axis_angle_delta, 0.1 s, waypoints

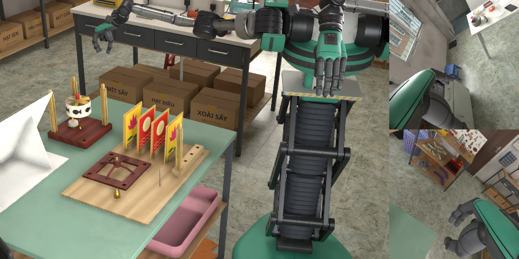R -207 -882 254, 0 -2 -100, -31 -95 1, 29, tips 15 25 124, 24 69 126, 6 69 126, -10 40 66, -21 39 60. L 483 -91 485, 0 0 -100, -100 0 0, 96, tips 15 12 123, 21 -106 124, 4 -106 125, -13 -107 122, -28 -104 102. Base. Camera 1776 -303 1056, -86 -8 -50, -11 99 3

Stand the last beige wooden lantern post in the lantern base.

right position: 0.5 -0.1 0.0; rotation: 0.13 0.98 0.15 0.2; gripper: 2.9; index: 0.0 0.0 0.0; middle: 0.0 0.0 0.0; ring: 0.0 0.0 0.0; little: 0.0 0.0 0.0
left position: 0.6 -0.1 -0.3; rotation: 0.98 0.21 0.08 0.1
base: 0.1 0.0 0.0
